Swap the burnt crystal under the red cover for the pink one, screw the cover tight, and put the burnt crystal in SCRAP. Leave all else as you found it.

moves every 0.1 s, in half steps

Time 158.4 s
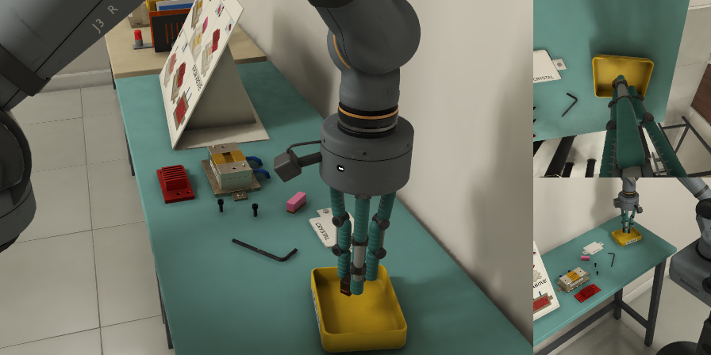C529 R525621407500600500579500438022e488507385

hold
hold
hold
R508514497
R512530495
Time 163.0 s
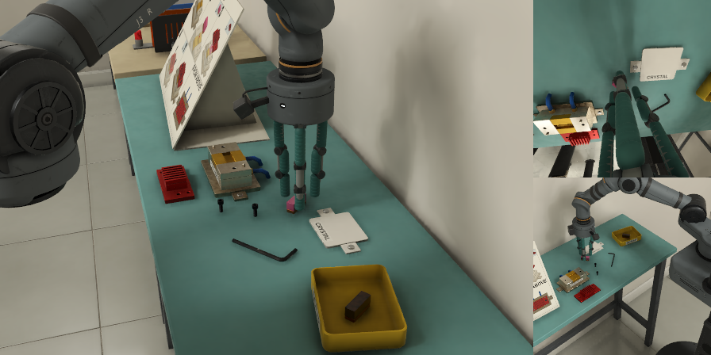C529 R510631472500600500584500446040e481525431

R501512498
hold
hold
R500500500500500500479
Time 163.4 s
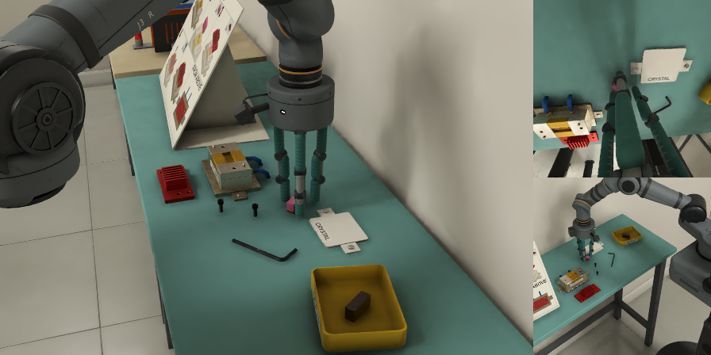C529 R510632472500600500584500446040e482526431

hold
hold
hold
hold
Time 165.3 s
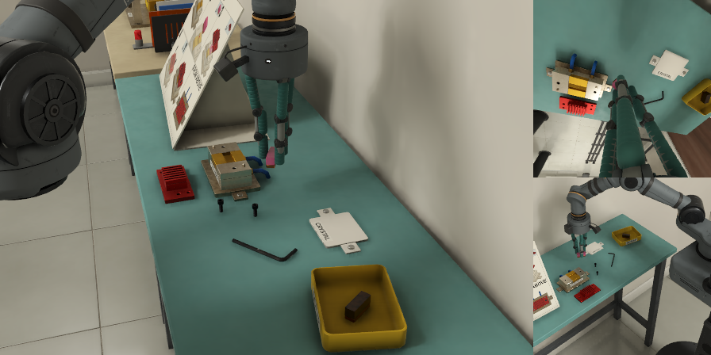C529 R498616483500600500599500487022e474516434

R416504583500442500500e453522557
R422506575500446500500
R435508563502454501500
R457518541502470501500
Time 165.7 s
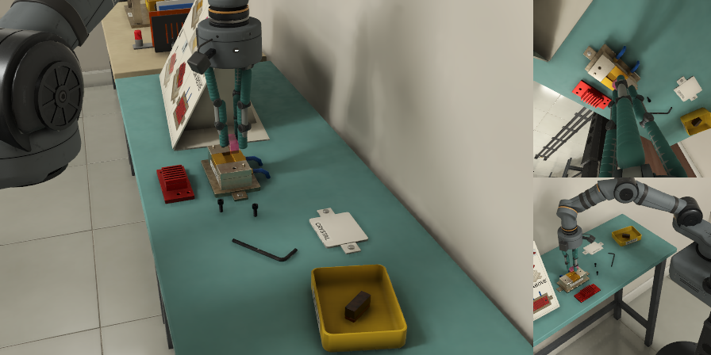C529 R482617499500600500597500525022e464521446

R482526518502486501500
R498518504
hold
hold
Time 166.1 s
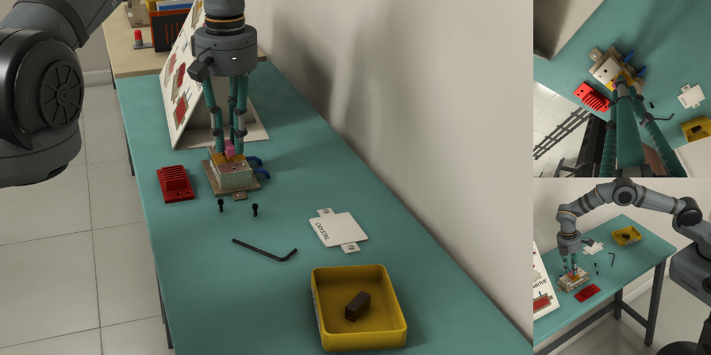C529 R481621500500600500596500528022e463523448

hold
hold
hold
R499500497508500502500
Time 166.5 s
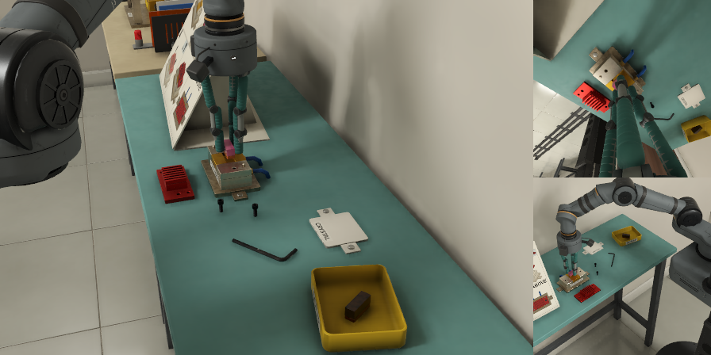C529 R481621500500600501596500528022e463523448

R498500495518500504500
R500500491521500506500
R503502495519500507500
R501506498513500504500
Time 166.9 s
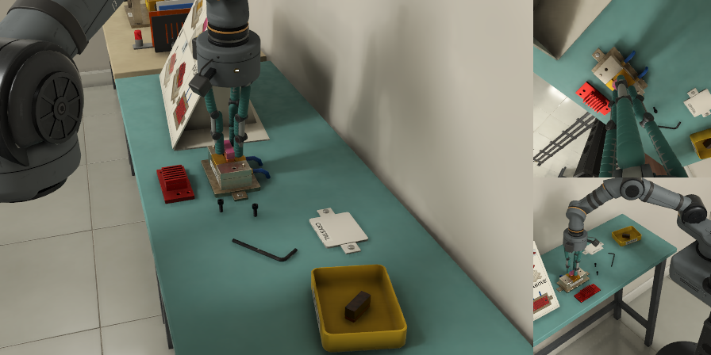C529 R481621498496599515596500528022e466520440

R500506500
R499504497
R500504496496500500500
R501506498487500498500
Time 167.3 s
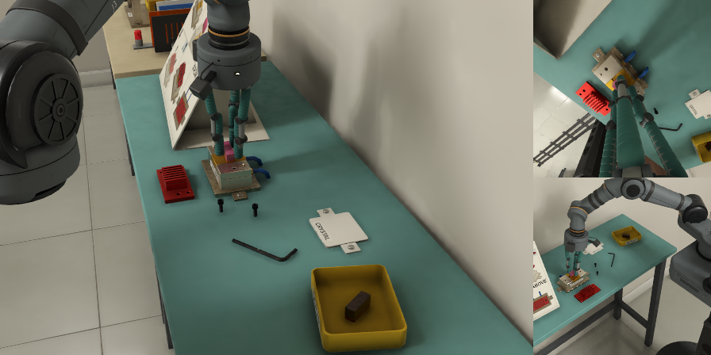C529 R481622498496599515596500528022e466520438

R501508503482500496500
R499510506481500493500
R497512505481500493500
R500512504488500496500
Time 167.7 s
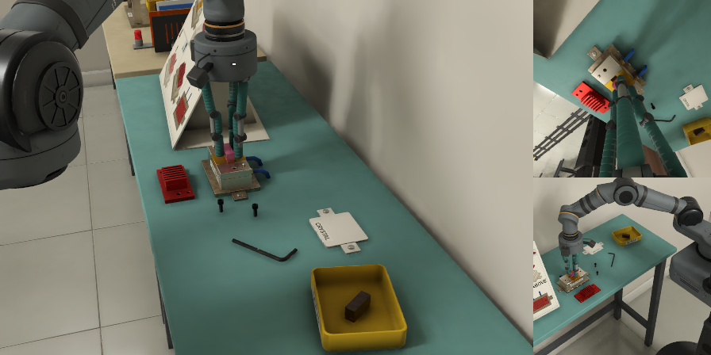C529 R480622499500600501596500528022e464523447

hold
hold
R502498501
R502488501
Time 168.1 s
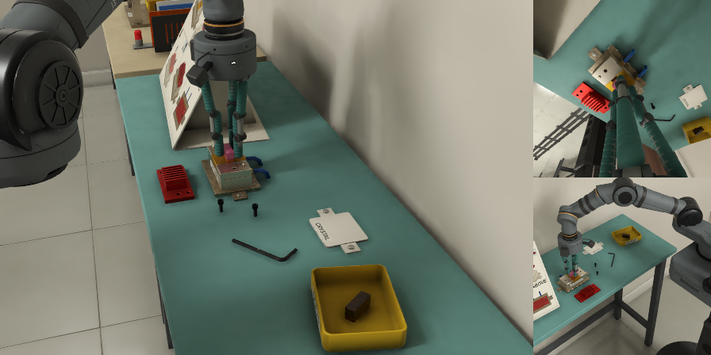C529 R481622499500600501596500528022e463524448

R500486500
hold
hold
hold
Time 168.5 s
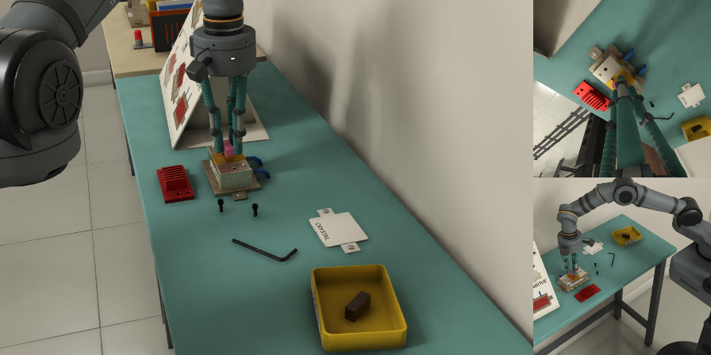C529 R481621499500600500596500528022e463522448

hold
hold
R500500500508502502500
R503500499518502504500
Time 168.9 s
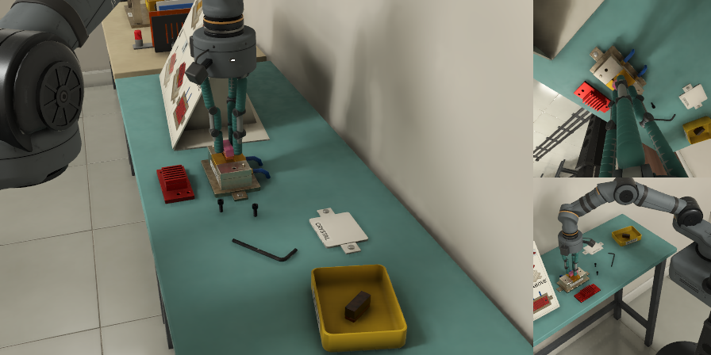C529 R480621499499600504596500528022e463522447

R504500497521500506500
R503502495520500505500
R501506498512500504500
R500506500505500503500
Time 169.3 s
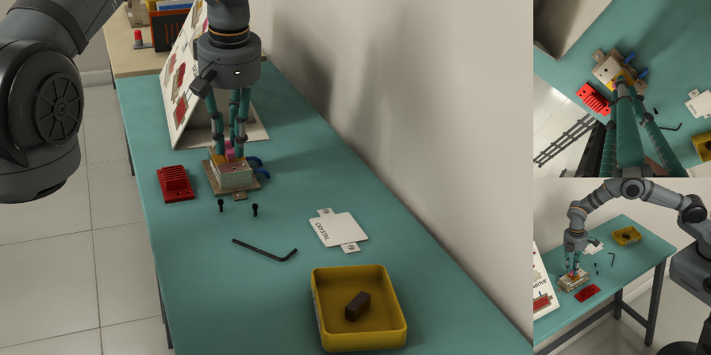C529 R481622499496599516596500528022e466520439

R500506500
R500504496497500501500
R501506498488500496500
R499508502480500495500
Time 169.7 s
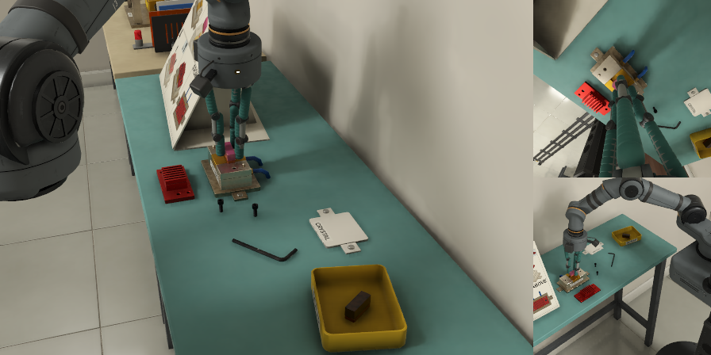C529 R481622498497599511596500528022e466520440

R497510505479500494500
R497510505483500494500
R500510504491500496500
R501510503496500498500
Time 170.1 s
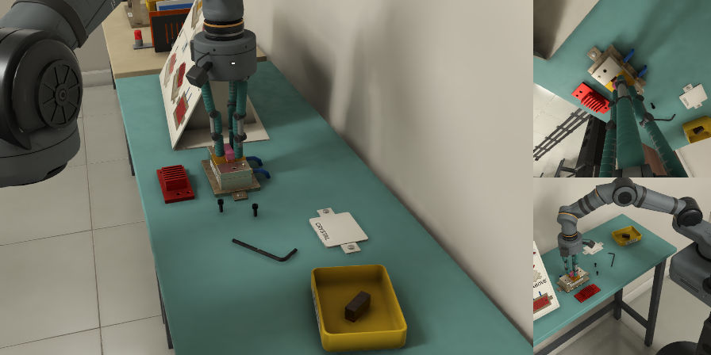C529 R481623499500600500596500528022e463523448

hold
hold
R500498500
R500488500
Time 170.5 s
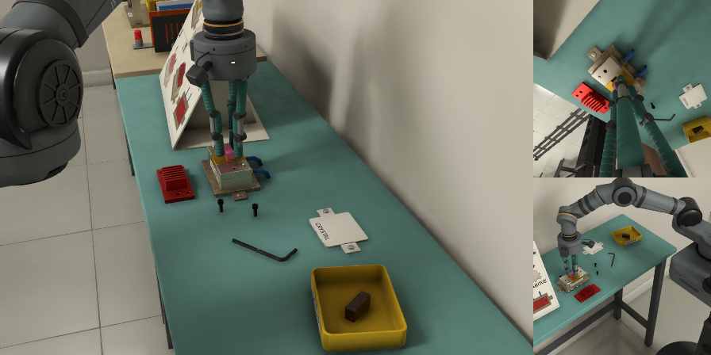C529 R481622499500600500596500528022e463523449

R502486501
R500492500
hold
hold
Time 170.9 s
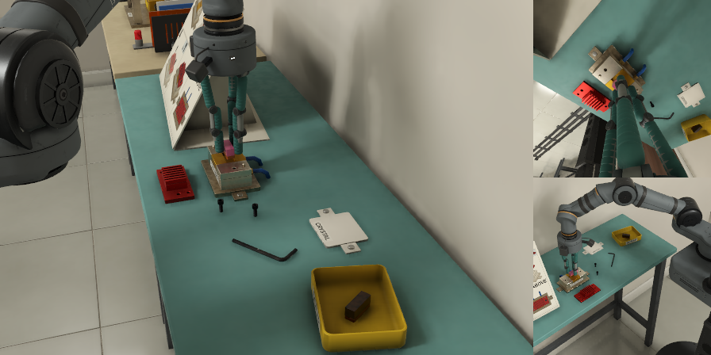C529 R481621499500600500596500528022e463522448

hold
hold
R501498503510500503500
R499500506518500504500
R499500502521500506500
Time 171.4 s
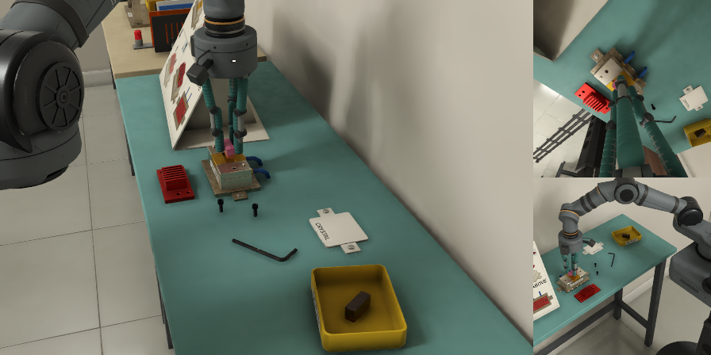C529 R481621500499600506596499528022e464521445

R500502500519500507500
R501504498513500504500
R500506500
R499504497
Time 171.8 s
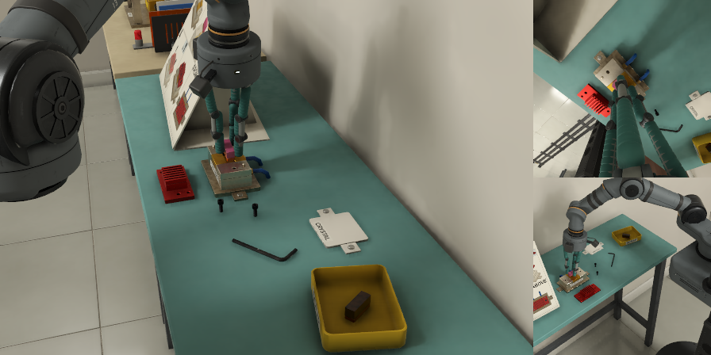C529 R481622500496599516596499528022e466520439

R500502496497500501500
R501504498490500497500
R501506503482500496500
R497506505479500494500
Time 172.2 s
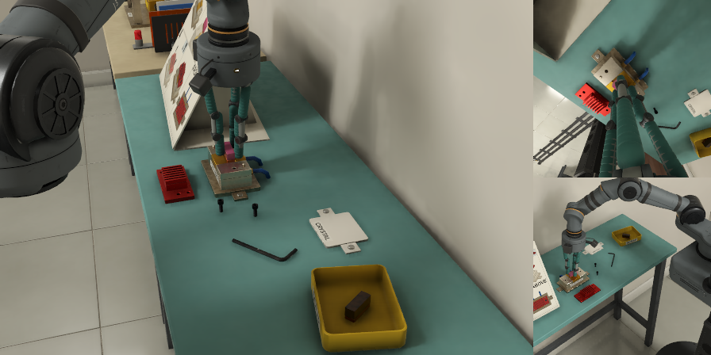C529 R481622499497600509596500528022e465522444

R497508505481500493500
R499504502489500495500
R499504502496500498500
hold
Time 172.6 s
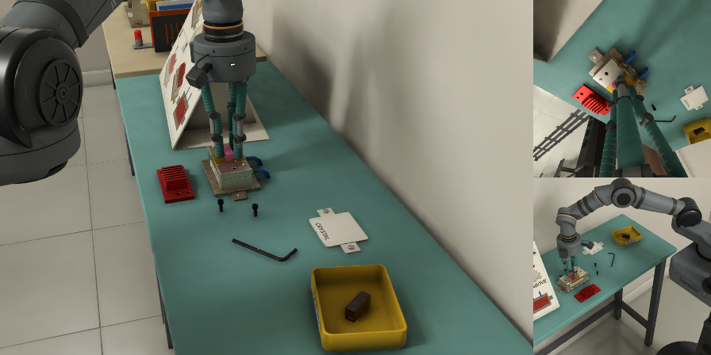C529 R480624500500600500596500528022e463524450

hold
hold
R499500502500500500513
hold
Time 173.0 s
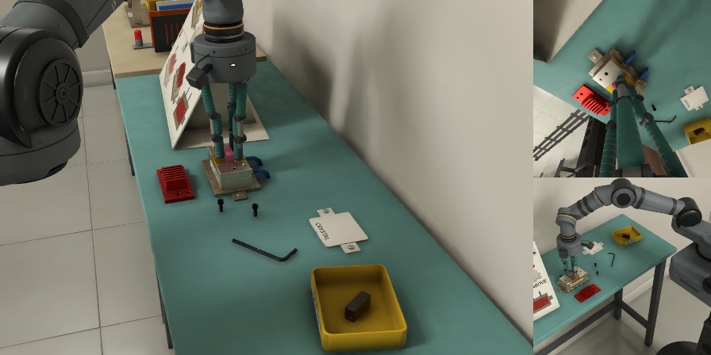C529 R480624500500600500596500528024e463525450

hold
hold
hold
hold
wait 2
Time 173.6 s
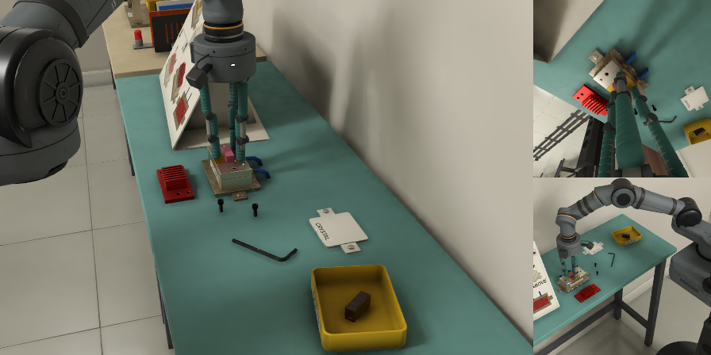C529 R480624500500600500596500528036e463525450

R500480500
R496462498
R478466491
R454482484500500500540
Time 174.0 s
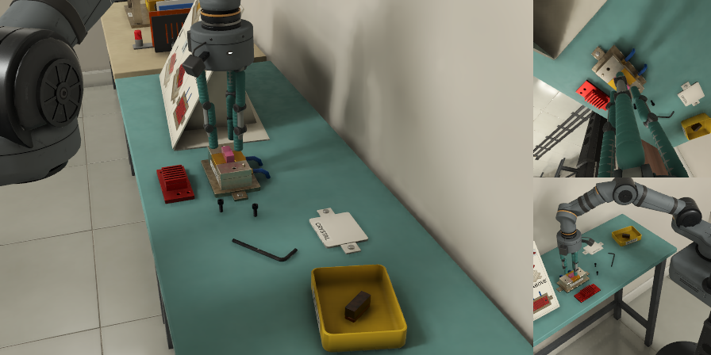C529 R478618500500600500596500528036e461520448

R427492477500500500540
R411500471500500500540e456476476
R423524475500500500540
R446550482499500502537
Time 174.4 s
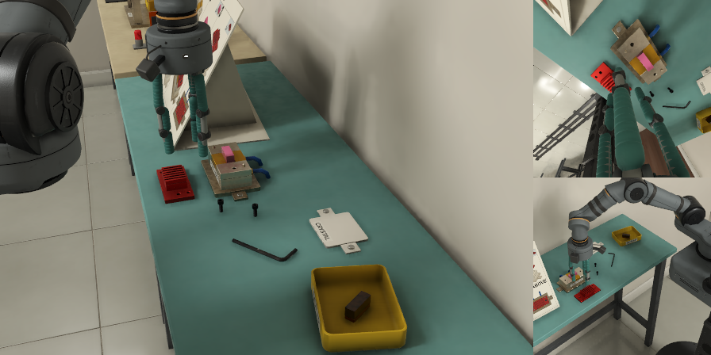C529 R462619494501600501596499528058e453516443

R473552491
R494538499
R500518500500500500500
hold
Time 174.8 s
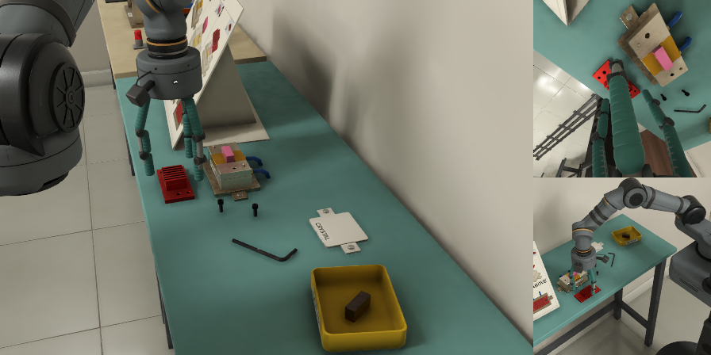C529 R458628493500600500596500528086e452520445

hold
hold
hold
R500514500
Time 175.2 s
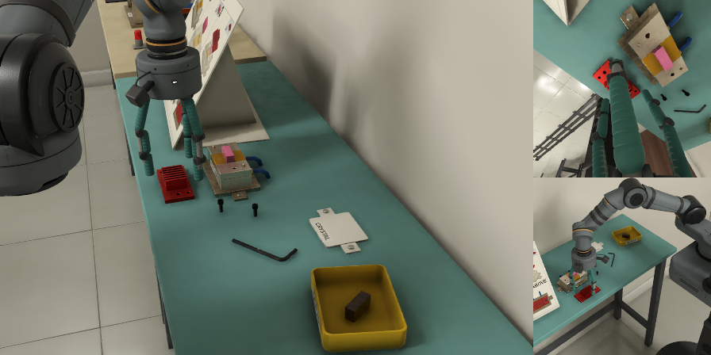C529 R458628493500600500596500528086e451520445

R500528500
R499532502
R500526500
R500514500
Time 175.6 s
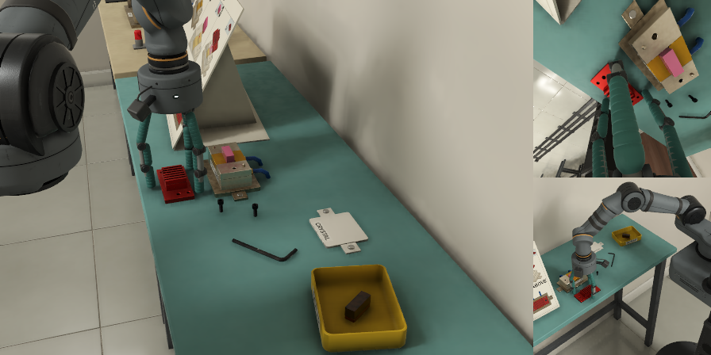C529 R458634493500600500596500528086e452523447

hold
hold
R500500500499500502479
hold
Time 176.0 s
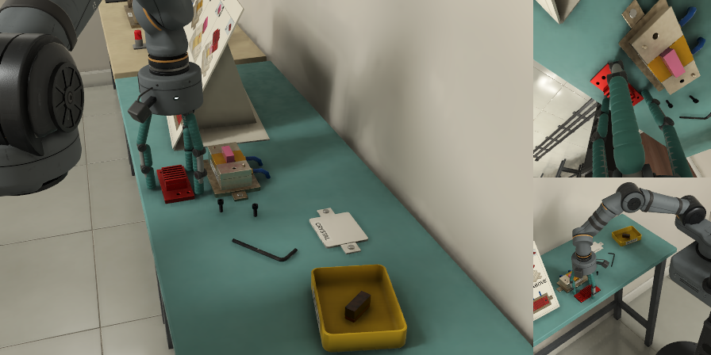C529 R458634493499600500596501528083e452524447

R500500500500500500500
hold
hold
hold
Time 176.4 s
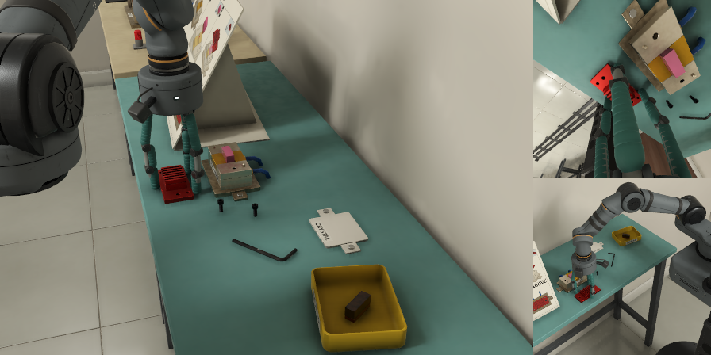C529 R458634493500600500596500528071e452524447

R500500500500500500492
hold
hold
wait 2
R502476501
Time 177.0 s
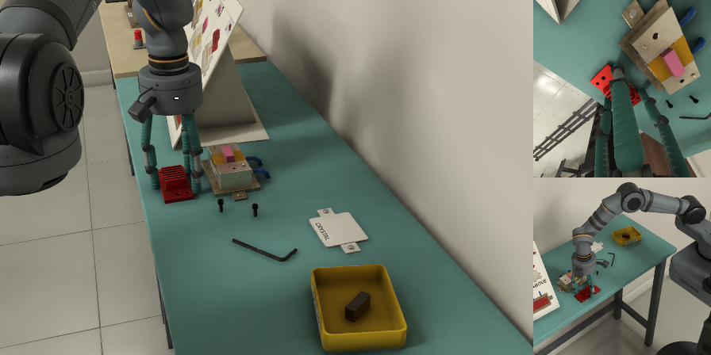C529 R458634493500600500596500528071e452524447

R502448501
R510424503
R526418506
R556444517
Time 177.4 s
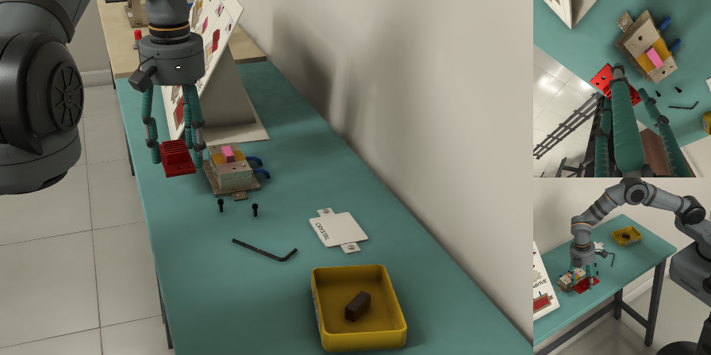C529 R461620494500600500596500528071e453515444

R581480525
R589502527
R581506525
R552510517
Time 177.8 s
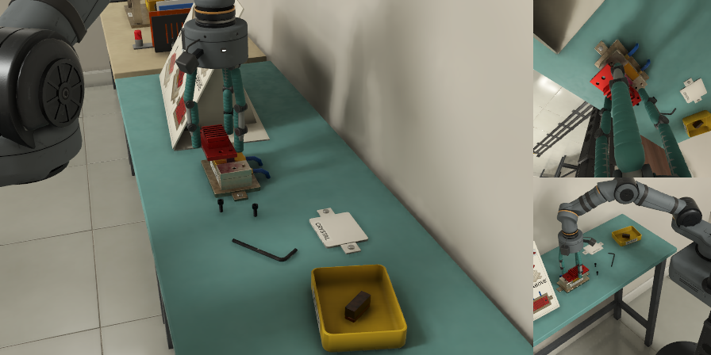C529 R479618499499600499596501528071e462520448

R523514507
R508510502
R502502501
hold
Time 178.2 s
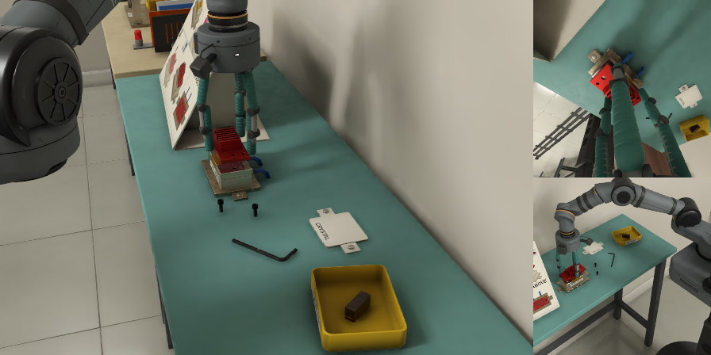C529 R482620500500600500596500528071e463523449

hold
hold
R497510501
R497518501
R497520501
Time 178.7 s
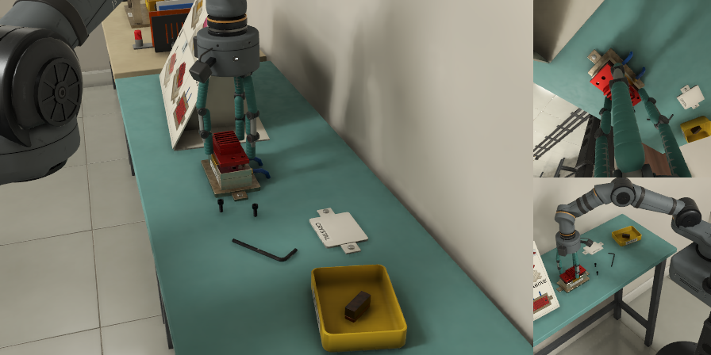C529 R482622500500600500596500528071e463524450

R500516500
R500510500
hold
hold
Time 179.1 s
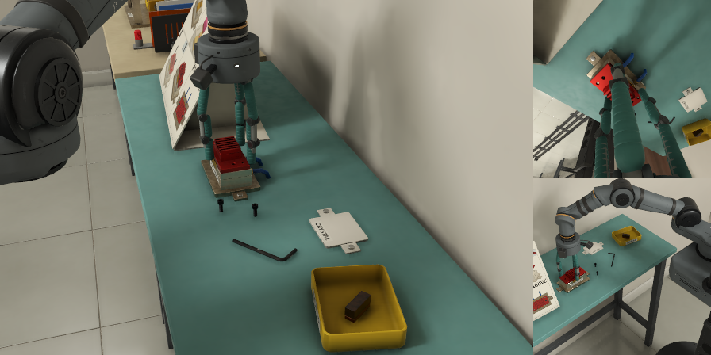C529 R482624500500600500596500528071e464525450

R498502499500500500516
hold
hold
hold
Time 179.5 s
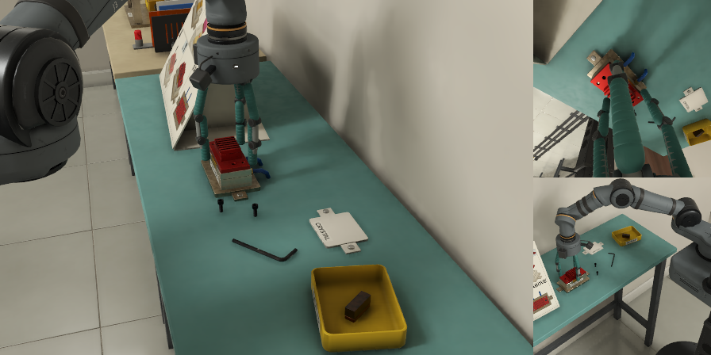C529 R481625500500600500596500528085e463525450

hold
hold
hold
hold
R500470500
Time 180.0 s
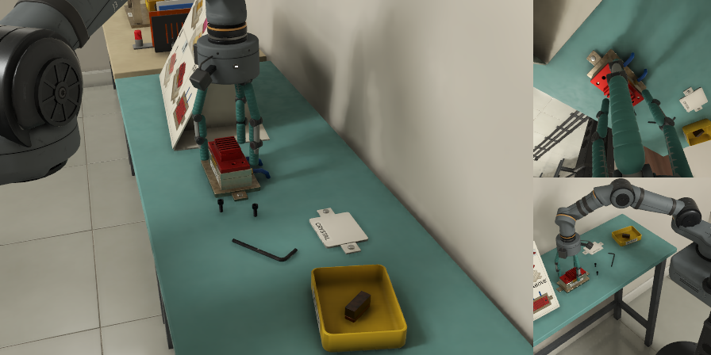C529 R482624500500600500596500528087e464525450

R500444500
R502436492500496500500
R506448479500492500460
R519474445500488500460
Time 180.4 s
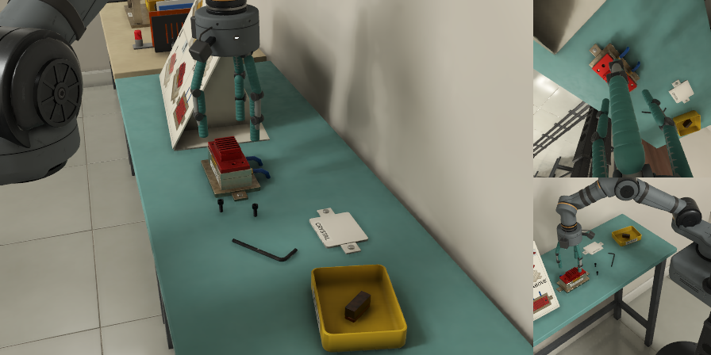C529 R483612497500600501595499532086e463517446

R530498410500482500460e522470428
R535512390499480502460
R532518391499482502460
R524540411499482502460
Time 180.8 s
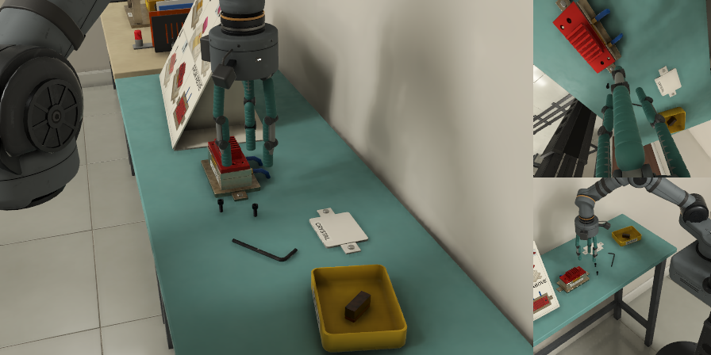C529 R490615474500600501589499545054e468511430

R515558438499482502500
R509556469498488499500
R504540491
R500520500
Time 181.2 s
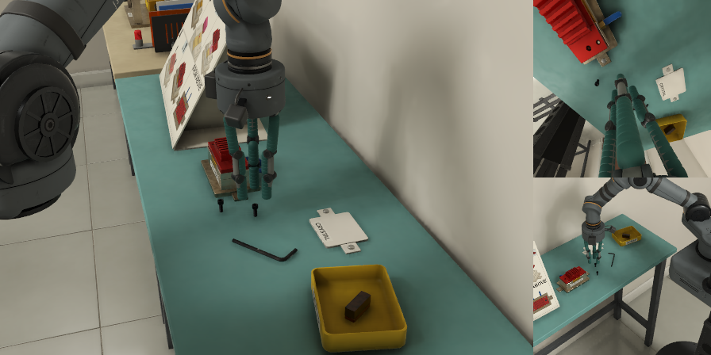C529 R492626468500600500586500552028e471514427

R500506500500500500500
hold
hold
hold
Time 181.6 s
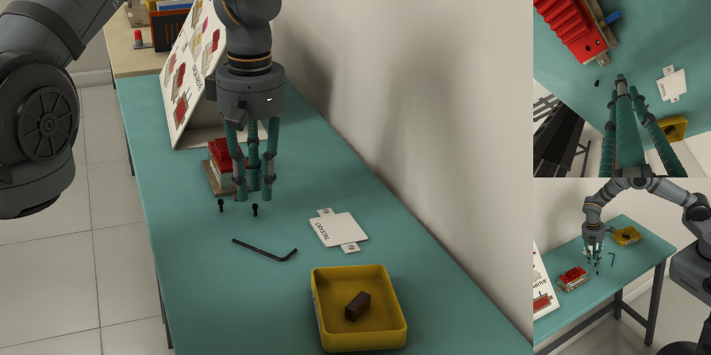C529 R492626468500600500585500552028e471515427

R500512496
R501524489499500502500
R501528489
R502524496
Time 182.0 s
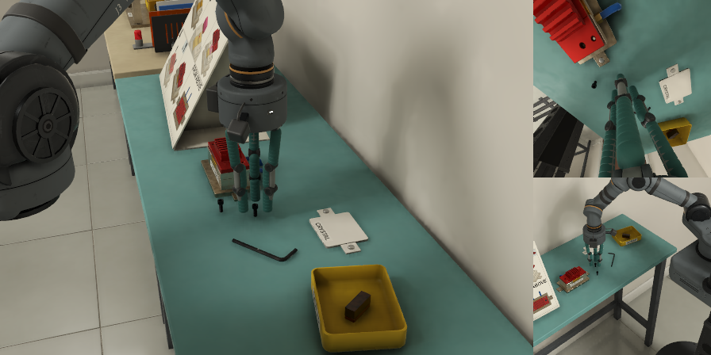C529 R492631466499600500586501552028e472517427

R500514500
hold
R500500500
R500500500500500500472
hold
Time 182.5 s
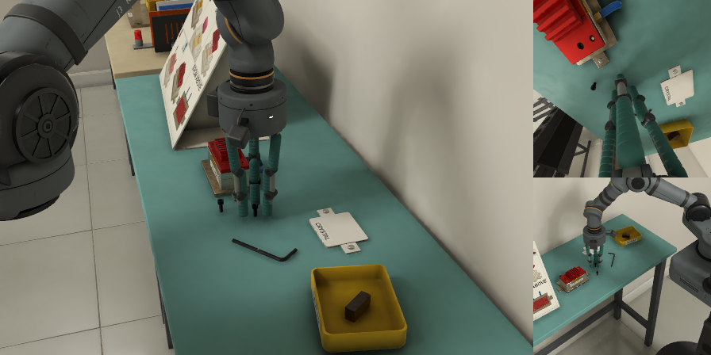C529 R492632466499600500585501552027e473518428

hold
hold
hold
hold
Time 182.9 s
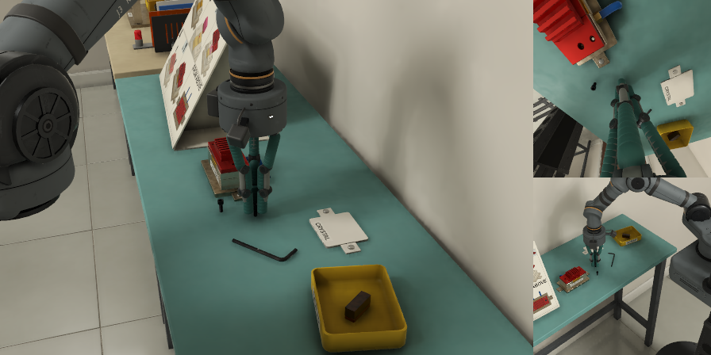C529 R492632467499600500585501552009e473518428

hold
hold
hold
hold
R500472500
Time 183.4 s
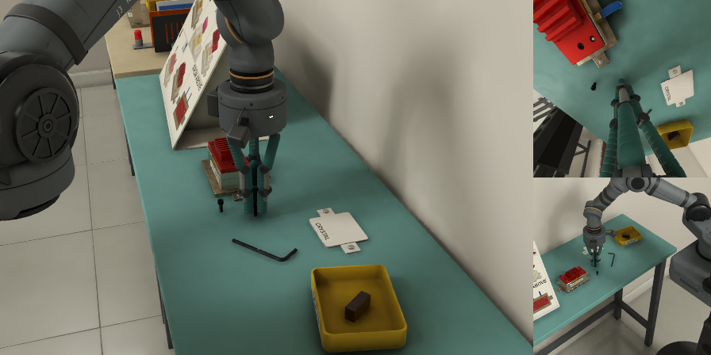C529 R492632467499600500585501552008e473518428

R499442502500498500500
R494418513500492500500
R488414532500488500500
R477434564498486499500
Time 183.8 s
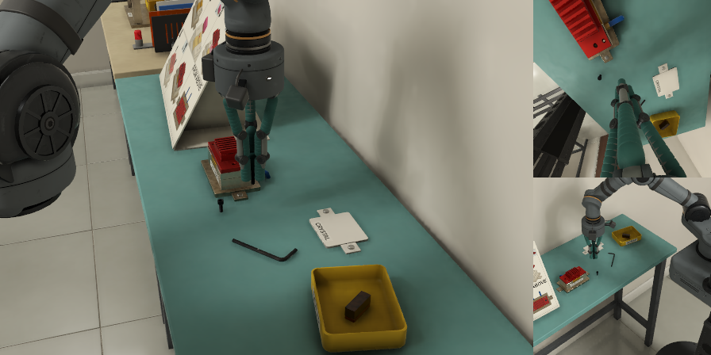C529 R491616470500600501583500556008e469509425

R468462591498486499500
R462476606498486499500
R461480608500488500500
R463478605503488499500
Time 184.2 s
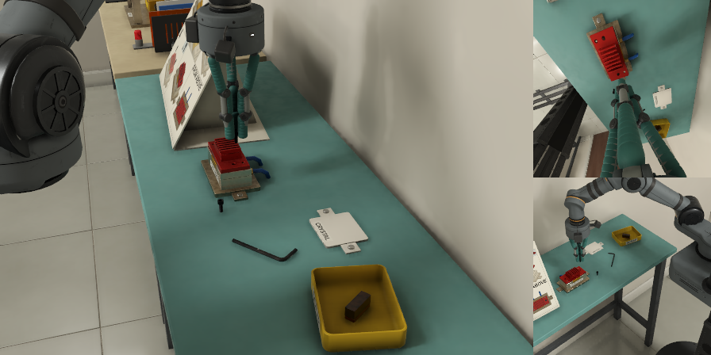C529 R483609491499600499577501564008e464513440

R465484601503488499500
R471514584501486498500
R478546561501486498500
R491550531
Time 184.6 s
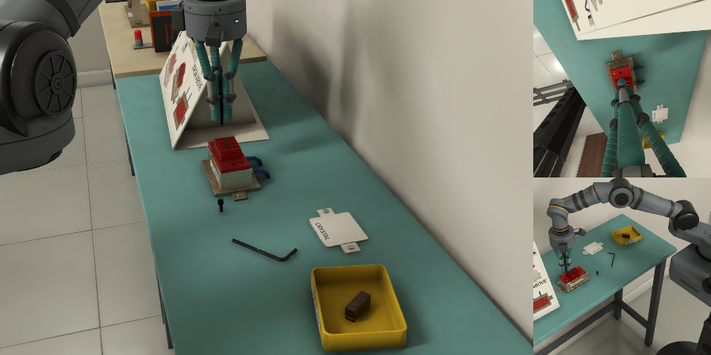C529 R476611509500600499570501572008e458522455

R500538509
R501520498
R499506497502498501500
hold
